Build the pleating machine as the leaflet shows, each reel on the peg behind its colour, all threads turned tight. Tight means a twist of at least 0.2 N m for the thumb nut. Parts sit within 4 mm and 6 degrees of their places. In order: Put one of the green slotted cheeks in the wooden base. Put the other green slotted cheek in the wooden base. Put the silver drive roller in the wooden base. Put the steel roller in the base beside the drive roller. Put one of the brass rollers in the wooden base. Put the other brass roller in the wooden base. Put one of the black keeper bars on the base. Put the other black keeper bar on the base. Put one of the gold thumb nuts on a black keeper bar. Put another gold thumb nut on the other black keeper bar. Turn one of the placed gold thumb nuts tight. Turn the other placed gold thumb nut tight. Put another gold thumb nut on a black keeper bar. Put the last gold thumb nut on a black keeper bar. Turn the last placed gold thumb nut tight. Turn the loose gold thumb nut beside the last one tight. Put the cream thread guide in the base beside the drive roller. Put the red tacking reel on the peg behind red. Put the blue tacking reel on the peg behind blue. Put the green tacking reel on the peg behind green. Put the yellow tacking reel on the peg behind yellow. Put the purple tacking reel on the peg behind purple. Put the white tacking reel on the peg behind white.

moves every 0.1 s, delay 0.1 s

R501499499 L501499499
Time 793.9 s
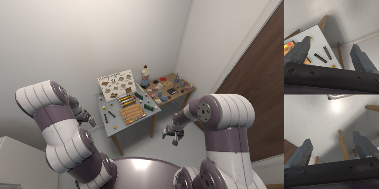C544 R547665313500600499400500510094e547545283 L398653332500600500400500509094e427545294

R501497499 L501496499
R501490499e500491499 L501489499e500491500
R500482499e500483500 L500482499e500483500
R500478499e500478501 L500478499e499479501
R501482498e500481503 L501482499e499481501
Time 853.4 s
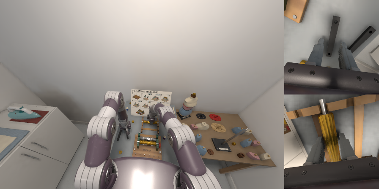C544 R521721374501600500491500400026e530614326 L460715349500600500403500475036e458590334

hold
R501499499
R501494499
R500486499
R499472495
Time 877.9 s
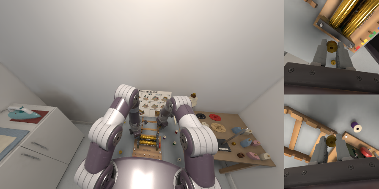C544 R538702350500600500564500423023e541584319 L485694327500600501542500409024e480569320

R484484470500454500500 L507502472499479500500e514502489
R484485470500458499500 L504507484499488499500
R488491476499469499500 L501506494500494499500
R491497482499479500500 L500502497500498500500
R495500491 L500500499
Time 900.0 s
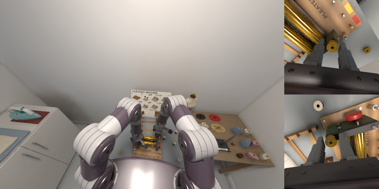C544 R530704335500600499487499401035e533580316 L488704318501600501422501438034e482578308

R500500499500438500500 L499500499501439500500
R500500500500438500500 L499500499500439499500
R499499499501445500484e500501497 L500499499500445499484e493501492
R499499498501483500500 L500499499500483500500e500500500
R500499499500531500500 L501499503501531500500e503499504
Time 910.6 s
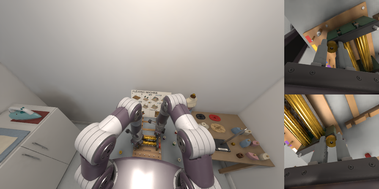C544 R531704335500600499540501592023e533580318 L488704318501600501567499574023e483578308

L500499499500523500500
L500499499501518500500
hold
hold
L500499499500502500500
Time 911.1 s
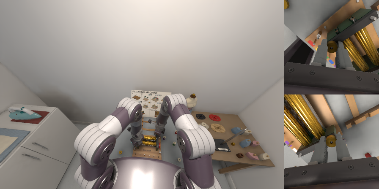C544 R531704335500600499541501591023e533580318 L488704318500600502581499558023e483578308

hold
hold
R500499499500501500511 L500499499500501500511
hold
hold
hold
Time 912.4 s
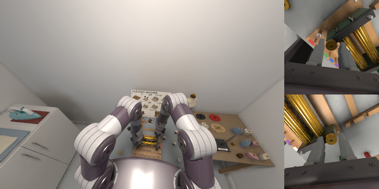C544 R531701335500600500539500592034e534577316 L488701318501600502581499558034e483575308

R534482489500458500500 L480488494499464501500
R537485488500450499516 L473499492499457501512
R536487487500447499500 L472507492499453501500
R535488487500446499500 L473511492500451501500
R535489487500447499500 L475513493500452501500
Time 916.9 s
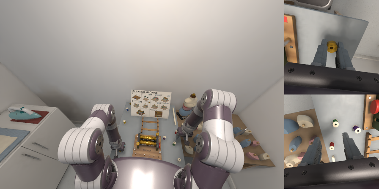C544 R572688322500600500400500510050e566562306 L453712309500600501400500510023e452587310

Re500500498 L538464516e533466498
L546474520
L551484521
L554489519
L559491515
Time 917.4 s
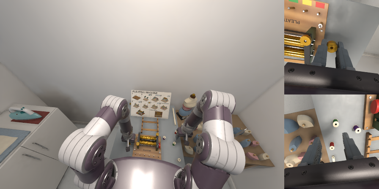C544 R572689322500600500400500510050e566564305 L475698319500600500400500510023e468573307

L561491509
L561492500
L562492494
L560493487
L556495483500500499500
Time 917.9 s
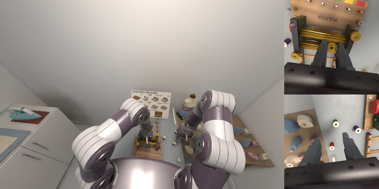C544 R572689322500600500400500510050e565564305 L507694320499600500400499510023e487572301

L549501483
L540507486
L525512491
L512513495
L504508497
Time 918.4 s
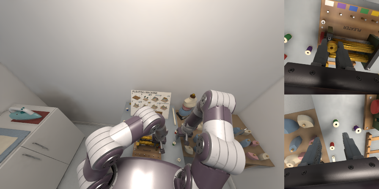C544 R572689322500600500400500510050e565564305 L527697314499600500400499510023e500577295

hold
L499499499
hold
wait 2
L499500499
L500502498
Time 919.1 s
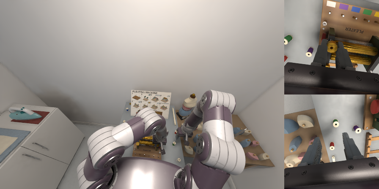C544 R572689322500600500400500510050e565564305 L528698314500600500400500510023e502579295

L500503498
L499504498
L499504499
L499504499
L499503499
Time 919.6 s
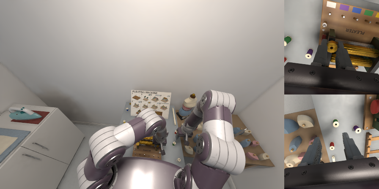C544 R572689322500600500400500510050e565564305 L528701313500600500400500510023e502581296

L499504499
L499504500
L499504499
L499502499
L499499499
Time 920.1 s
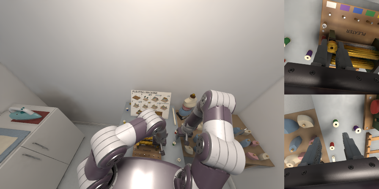C544 R572689322500600500400500510050e565564306 L528703313500600500400500510023e503583296

hold
hold
hold
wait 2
L499499500500500500511
hold
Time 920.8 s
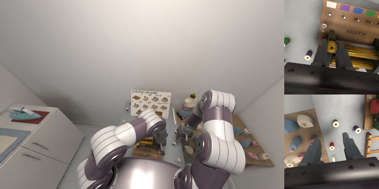C544 R572689322500600500400500510050e565564305 L528703313500600500400500510023e503583296

hold
hold
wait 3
L499493499
R498499499500499500490 L498485500
R492499498500490500500 L492481507501501500500
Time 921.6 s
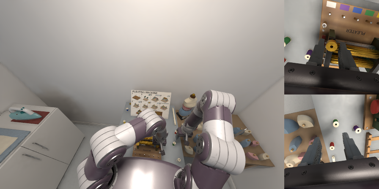C544 R572689322500600500400500509050e565564305 L528701313500600500400500510034e503582296

R484498496500478500500 L484482516501502499500
R478498495500466500500 L472487527501504499500
R474498494500456499500 L463493536501505499500
R474498494500452499500 L459499541502506499500
R476498494500451500500 L458502543503507499500
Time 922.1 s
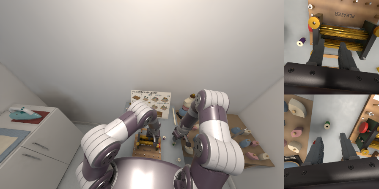C544 R562688319500600500410500456040e560563306 L515695326502600501401502516034e494576301

R478498495500451500500 L457504543503508499500
R479499494500451500500 L458505543503509499500
R479499495500451500500 L457506544504509499500
R479499494500452500500 L457506544504509500500
R479499494500452500500 L457506544504509500500
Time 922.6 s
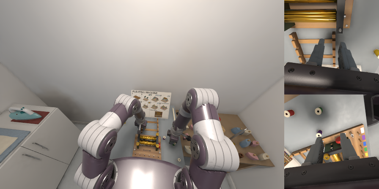C544 R552688317500600500479500402040e551561307 L494697349505600505405503531034e478578315

R480500494500451500500 L457506544504509499500
R480500494500452500500e485500500 L458505543504509499500
R480500494500452500500 L458506544504508500500
R479500493500452500500e484500499 L458506544504508500500
R478501493500452500500 L457507544504508500500
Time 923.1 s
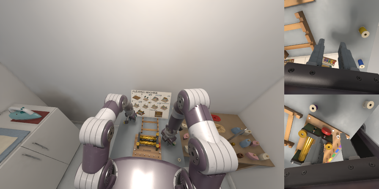C544 R541687315501600500563500423040e542561305 L471700372508599510411503546034e463586325

R476501494500452500500e480501498 L458508543504507500500
R475502493500454501500 L460511541503506500500
R479504493500462501500 L466514536503506500500
R485505495500472500500 L473516528503505500500
R492504497500485500500 L483516518
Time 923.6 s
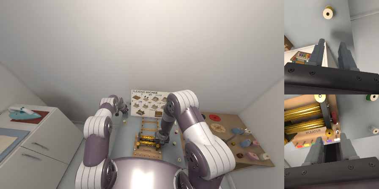C544 R530688312501600500600499491040e533561303 L452705393511599513418502556034e449601333

Re505507480 L491514509502501501500
R501500498500500501500e508505480 L497509503
Re508504480
Re508505480
hold
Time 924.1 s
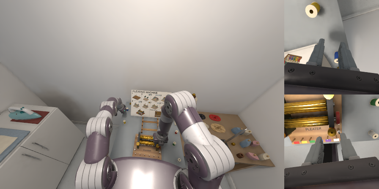C544 R528689312501600500600499500040e530562303 L447710397510598514418500558034e446610335

hold
hold
hold
hold
hold
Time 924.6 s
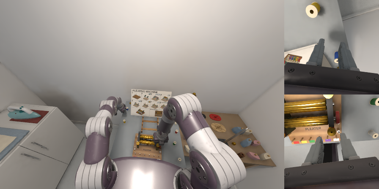C544 R528687312500600500600500500040e532561298 L447708397510598515418500558034e446608335

hold
L501498499
R502499499 L501498499
R502500499 L501498499
hold
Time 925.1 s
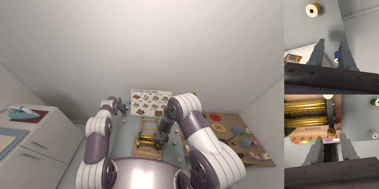C544 R528687312500600500600500500040e532561298 L448708397510598515418500558034e446608335

hold
hold
B502500500
B511500500
B524500500
L501501502 B537500500
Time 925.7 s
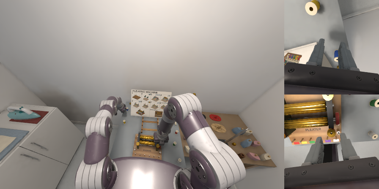C544 R529686313500600500600500500040e532561299 L448707399510598515418500558034e446608336

B546500500
B554500499
B556500499
B555500500
B550500500
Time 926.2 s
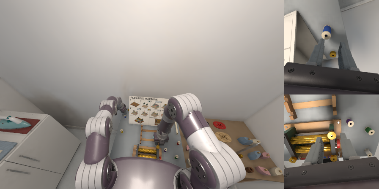C544 R528687312500600500600500500040e532561294 L448708397510598514418500558034e446608331

R500498496 B543500500
B532500500
B519500500
hold
hold
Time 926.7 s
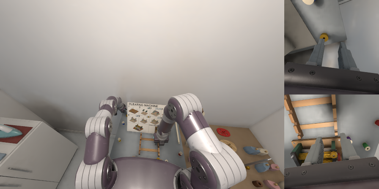C544 R528687310500600499600500500040e532561295 L448708396510598514418500558034e446607332

hold
hold
hold
hold
hold
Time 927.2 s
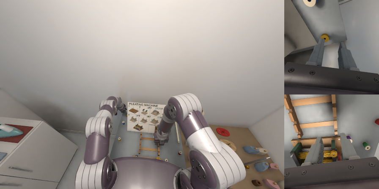C544 R528687312500600500600500500040e532561298 L448708397510598514418500558034e446608335

hold
L508501500
L516507503
L519515504
L517520503
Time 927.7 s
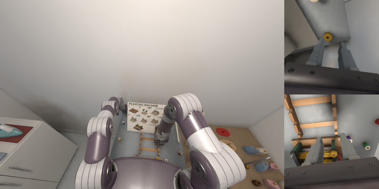C544 R528687312500600500600500500040e532561298 L452710398510598514418500558034e448610335

L510525501
L504525500
L500519499
L500511498
L500504499
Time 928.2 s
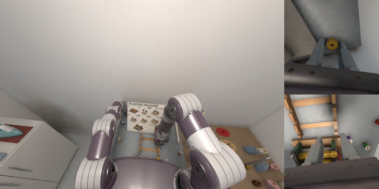C544 R528687312500600500600500500040e532561298 L455722399510598514418500558034e451623335

hold
hold
L500499499500500500479
hold
hold
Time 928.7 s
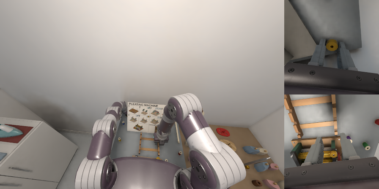C544 R528687312500600500600500500040e532561298 L455723399510598514418500558024e451624335

hold
L500498498
L500493498
L498486497
L493479491
L488475485
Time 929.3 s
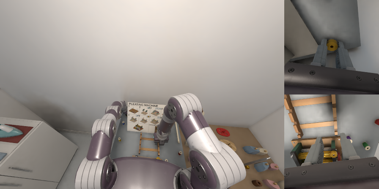C544 R528687312500600500600500500040e532561298 L455720399510598515418500558024e450621335

L485476482
L485480482
L488486485
L492490489
hold
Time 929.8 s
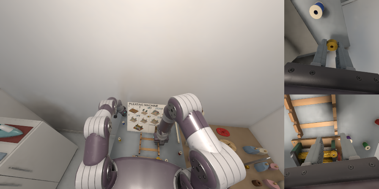C544 R528687312500600500600500500040e532561298 L448710391510598515418500558024e446605333

hold
hold
hold
L500498498 B499500500
B492500500
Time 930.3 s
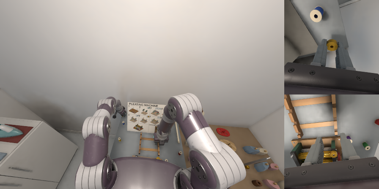C544 R528687312500600500600500500040e532561298 L447709390510598514418500558024e446604332

B479500500
B463500500
B451500500
B444500500
B440500499
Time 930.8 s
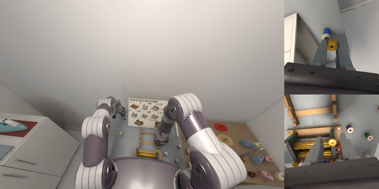C544 R528687310500600500600500500040e532561299 L447709388510598514418500558024e446603334

B442500499
L501501502 B449500500
B460500500
B474500500
B489500500
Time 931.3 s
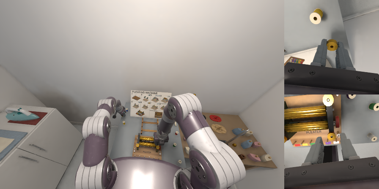C544 R528686313500600500600500500040e533561301 L447709391510598515418500558024e446604336

hold
hold
hold
hold
hold
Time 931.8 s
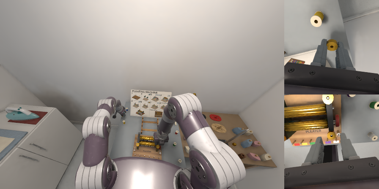C544 R528687311500600500600500500040e532561297 L447710389510598514418500558024e445604331

hold
hold
hold
hold
hold
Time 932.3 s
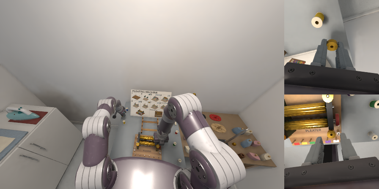C544 R528687312500600500600500500040e532561298 L447709390510598514418500558024e446604332

R500504495 L506496492
R499511492 L513493484
R499519493 L522489474500499500500
R500523496500499500500 L530486465500498500500
R500522498 L537484458500498500500
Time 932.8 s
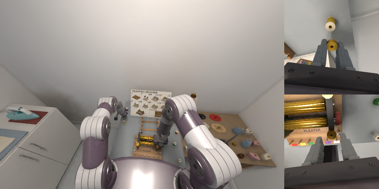C544 R528693310500600500600500500040e531565300 L453706382510598515418500557024e449598330

R501519499 L540483453499498500500
R501513499 L541483452499498500500
R500507499 L541483453499497500500
R500503499 L541483452
L540484453499498499500
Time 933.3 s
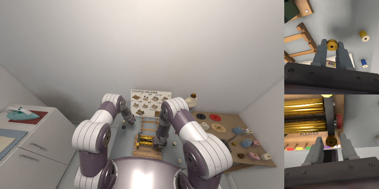C544 R528700310500600500600500501040e529573305 L474698359509598516415499553024e462581320

L536487458499498499500
L531491465
L523496475499499500500
L515500484
L507501492
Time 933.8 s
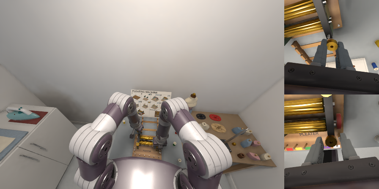C544 R528701310500600500600500501040e529574306 L490694341508598515414499551024e475572311

hold
L501499499
hold
L500500499
L499501499500500499500
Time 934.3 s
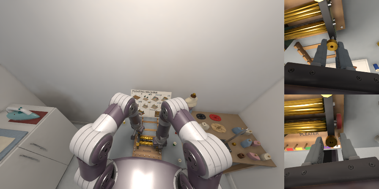C544 R528701310500600500600500501040e529574305 L491694340509598515414500551024e476572310

L499502499
L500503499
L500504499
L500504499
L500503499
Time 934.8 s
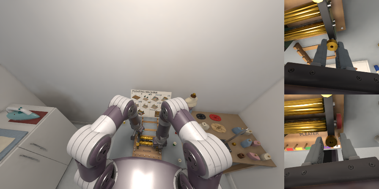C544 R528701310500600500600500501040e529574305 L491696340510598515414501551024e475575309

L500503499
L500504499501500500500
L500504499
L500504499
hold
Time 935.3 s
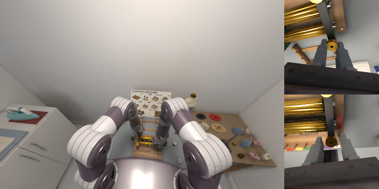C544 R528701310500600500600500501040e529574305 L491699340510598516414500551024e475577309

hold
hold
R500499499501500500494 L500500498495500503511
L501501497490500505500
R500500500500499500500 L501502497488500506500
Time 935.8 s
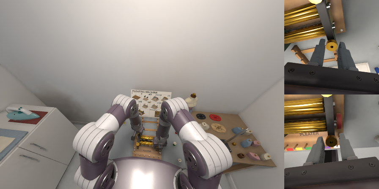C544 R528700310500600501600500501034e529574306 L491699340507599511414500551034e477577312

L500502498490495506500
R500499498500499500500 L499500499495474503500
R500498497500499500500 L499499499499453501500
R500499498500499500500 L499499498500443500500
R500500500500499500500 L500499499500441500500
